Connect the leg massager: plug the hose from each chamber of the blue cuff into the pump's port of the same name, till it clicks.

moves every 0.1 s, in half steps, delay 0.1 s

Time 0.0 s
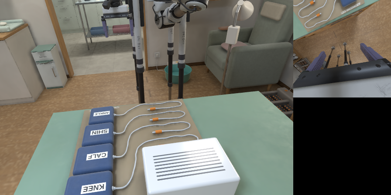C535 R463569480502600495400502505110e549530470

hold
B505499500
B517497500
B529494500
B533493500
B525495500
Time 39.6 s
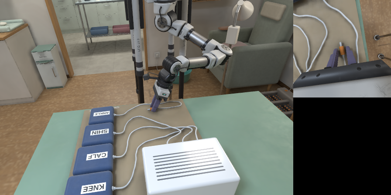C535 R497644433462592491489505599025e592603492

R500500500500500500475
hold
hold
hold
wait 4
R499480490500490500500
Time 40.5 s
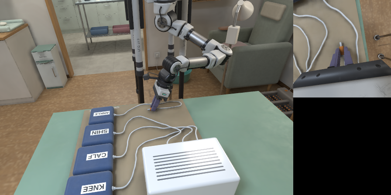C535 R497644433462592491489505599013e592603492

R500462477502480499500
R499456467502472501500
R496460459501464502500
R494468452500462500500
R494476445500462500500
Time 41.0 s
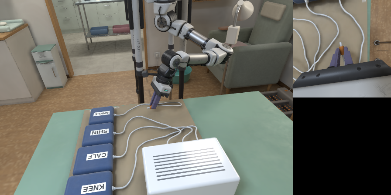C535 R497636427464592485469504595013e591600487

R493486442501462502500
R493494442501462502500
R493500442500462500500
R495500441500462500500e470500469
R495500441501462502500e468502470
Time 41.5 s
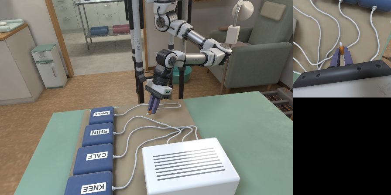C535 R495632411471592474438503579013e585597478

R493502442501462502500e468500470
R494500443501462502500
R496500443500462500500
R496500443500462500500
R493500442501462502500
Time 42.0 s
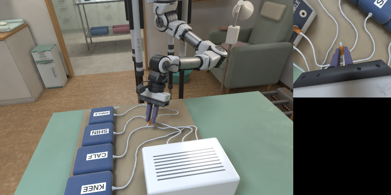C535 R494633396481592466415502552013e576596470

R496502443501462502500
R496502443498462501500
R498502444498462501500
R500502444500462500500
R503502445501462502500
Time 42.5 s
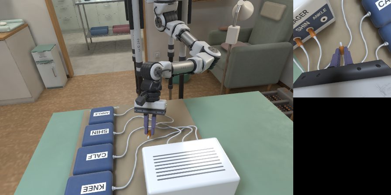C535 R493633380493592462402501519013e565594461

R503502447501464502500
R506502457498472501500
R503502468498480501500
R503500480
R501500489
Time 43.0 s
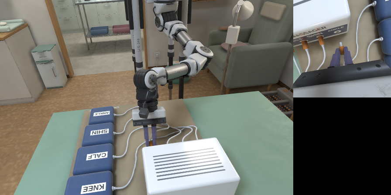C535 R494634367503592461400500490013e554591455

R501500496
hold
hold
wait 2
R501498489
R503496476
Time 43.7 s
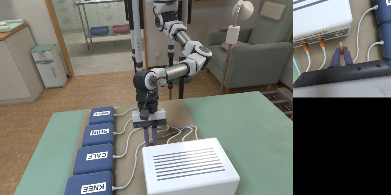C535 R494634366504592461401500490013e554590455

R503498474
R502500479
R501500483
R501498483
R501500483
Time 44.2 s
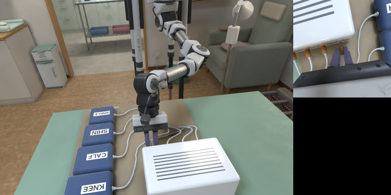C535 R495633360504592461401500490013e550588453

R501500481
R503500480
R503500480
hold
hold
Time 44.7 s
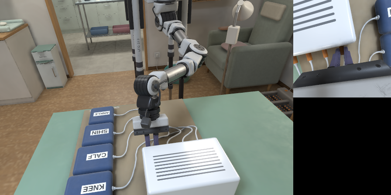C535 R495633357504592462401500490013e547587452

hold
R499500496
R499500502
hold
hold
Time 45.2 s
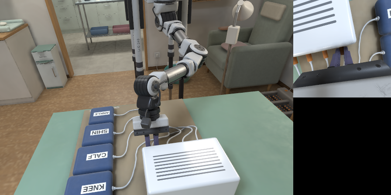C535 R495633357504592461401500489013e547587452

hold
hold
R499500504
hold
hold
R500498500500500500500
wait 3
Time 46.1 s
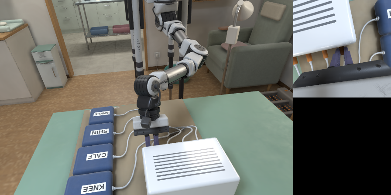C535 R495633357504592460401500490013e548587452

R500500500500500500512
hold
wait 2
R501498502
R500484513
R497464526502500499504
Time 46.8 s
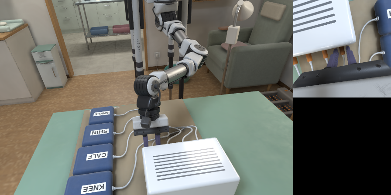C535 R495633357504592460401500490025e548587452

R495444539
R494432552500500500520
R495432560
R493438562502500499519
R494446556
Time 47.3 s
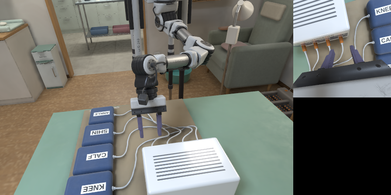C535 R494619368504592460401500490049e555583454

R496454549502498499508
R497466538
R498476528500500500500
R499486517
hold
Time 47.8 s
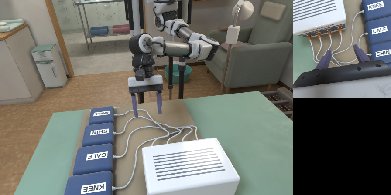C535 R493608380504592461401500489070e560580455

R498498501
hold
hold
hold
hold
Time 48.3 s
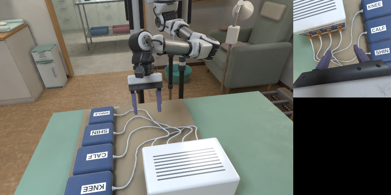C535 R493607381504592461401500489070e560579455

hold
hold
hold
hold
hold
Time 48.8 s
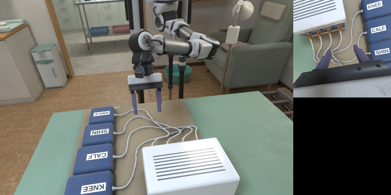C535 R493607381504592461401500489070e560579455

done
